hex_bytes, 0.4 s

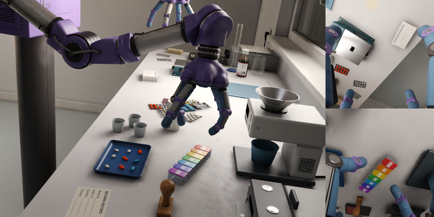R 130 386 893, -4 98 -19, 78 -8 -62, 78, tips 0 -49 179, 146 0 157, 0 48 179, -146 0 157. L 65 247 1671, 0 100 0, -31 0 -95, 195, tips 0 110 179, 110 0 179, 0 -110 179, -110 0 179. Camera 478, 3 36 93, 100 -9 0

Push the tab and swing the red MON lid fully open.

8908E39F280080080099D800800800800800800800800800800800800800801800800800800000800800800800800800800800800800800800
